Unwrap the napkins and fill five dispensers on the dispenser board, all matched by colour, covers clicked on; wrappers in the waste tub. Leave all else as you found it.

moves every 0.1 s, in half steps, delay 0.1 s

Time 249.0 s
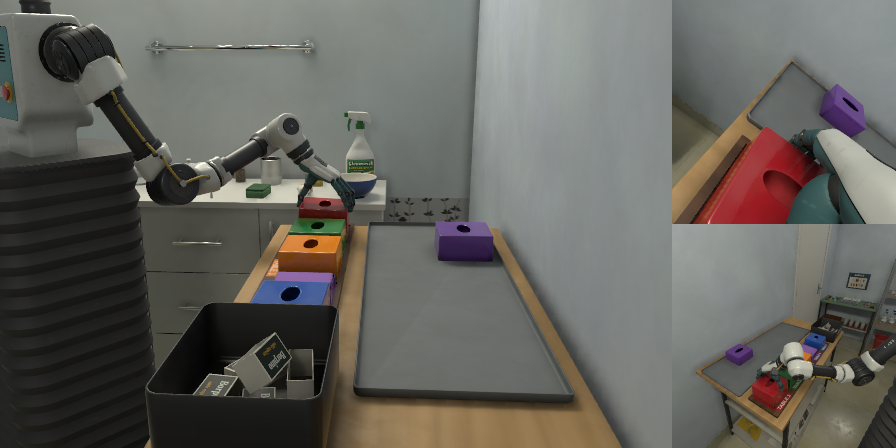C515 R492598646499600504600502493096t515481619i521613620m504612623r487612619l472604602e404574603

hold
hold
R497496501
hold
hold
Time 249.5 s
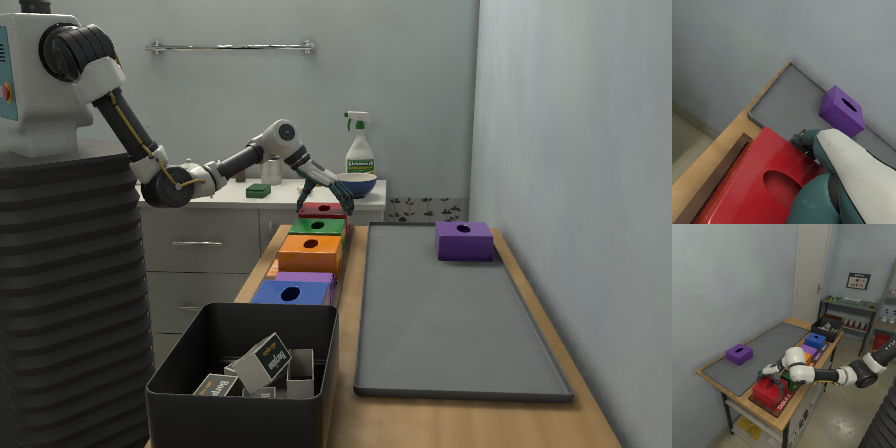C515 R492601646501600503600499493096t515481619i521613620m504612623r487612619l472604602e402575603

hold
R497502501
R497510501
R498522499t498520504r500491503
R498528499
R497534498
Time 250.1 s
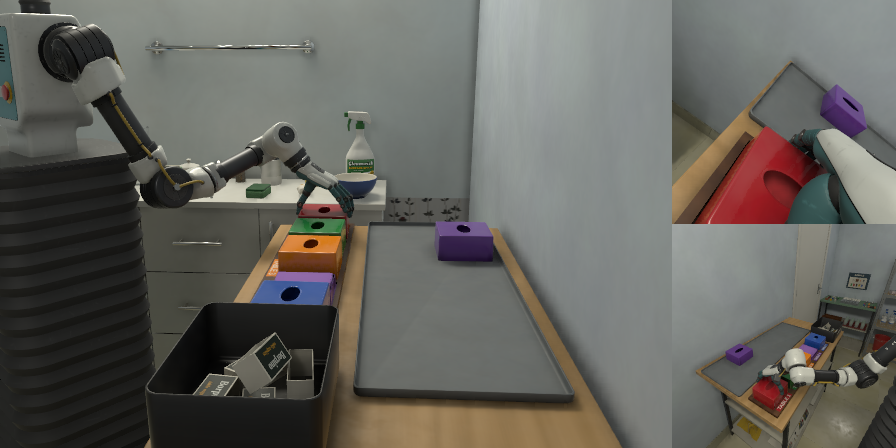C515 R492602646502600503600498493096t515481619i521613620m504612623r487612619l472604602e401575603

R496538499t501527506m500488502r501495502
R496540499501502503500
R496536499
R496516499
R496496499
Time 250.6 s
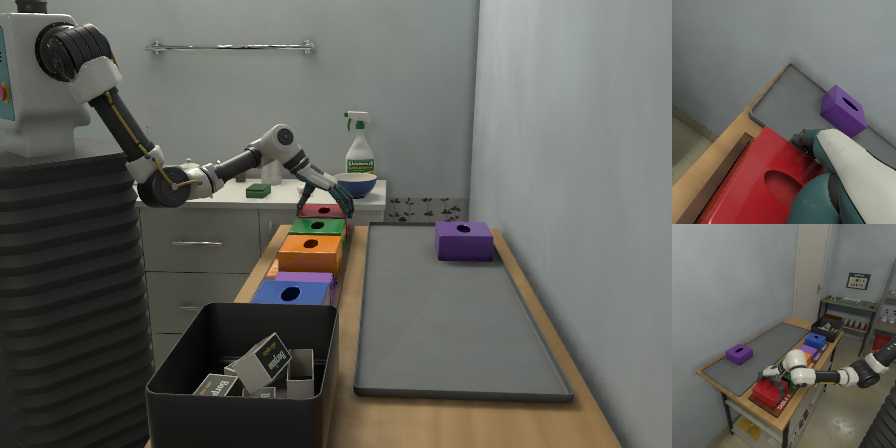C515 R492603646503600504600497493096t515480619i521613620m504612622r488613619l472604602e401575603

R497494501
R497494501
hold
R496496499500500500500t497526505r500493502
hold
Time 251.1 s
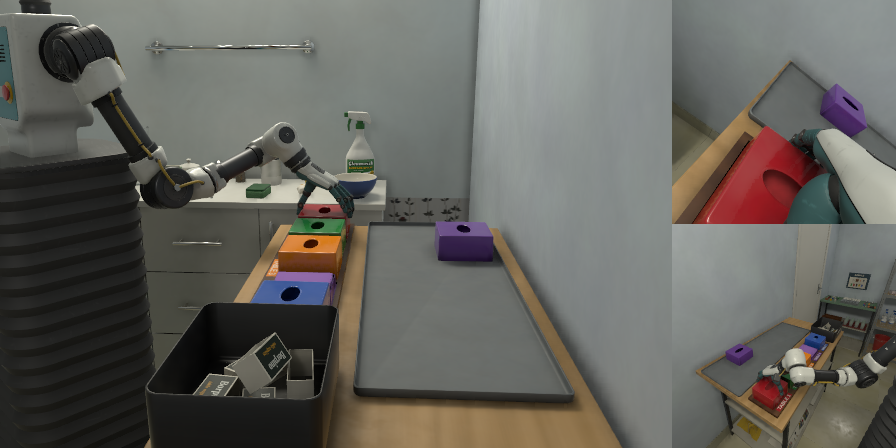C515 R492602646501600503600499493096t518481620i521614620m503613622r487613619l472604602e401575603

hold
R497496501t499521505i500487504m501491502r501496501
Rt499505502i500496502m500497501r500499500
Rt500499499i500501499m500501499r500501499l500501499
Rt500497498i500503498m500503498r500503498l500504498
Rt500495497i500505497m500506496r500505497l500507495
Rt501488492i500511491m500511491r501509493l499513490
Rt499490493i500507494m501509493l499511491
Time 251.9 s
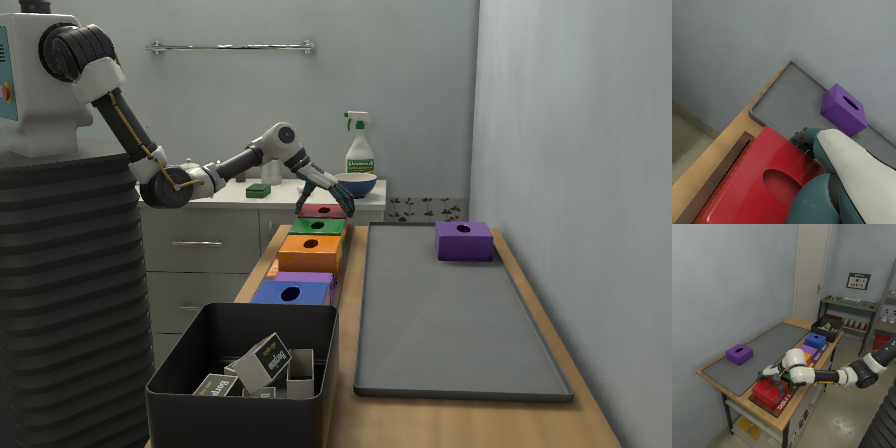C515 R492602646501600503600499493096t518477618i521618617m503616620r487616617l472608600e401575603

Rt496495496i500503497m501505496r500507494l499508493
R500490500t497500499l500504496
R504464498r500502499
R516442494t500501500
R547444483498500499500
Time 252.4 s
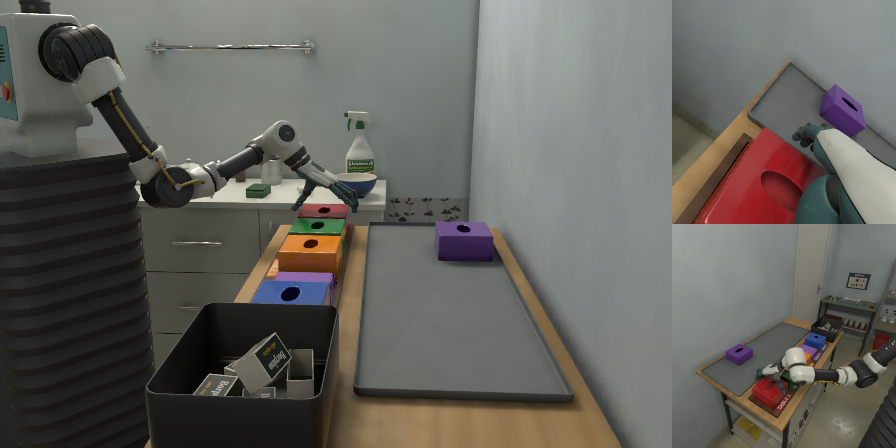C515 R492600646501600503600499493096t515469612i521624612m504625613r488625609l471620590e402575603

R577464472497500501500
R597482464
R602492463497502501500
R603496461497502501500
R598494465
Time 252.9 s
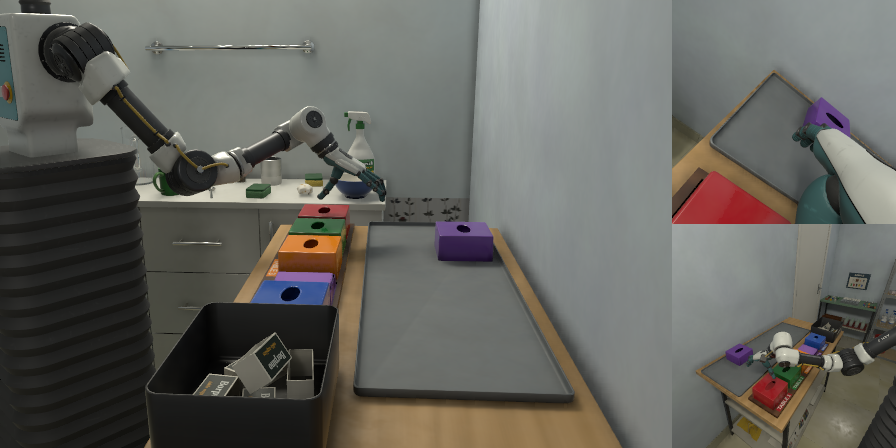C515 R512592638500600502600500492096t515469612i521624612m504625613r488625610l471621589e418565602

R582494468498500499500
R559496477
R529496488
hold
hold
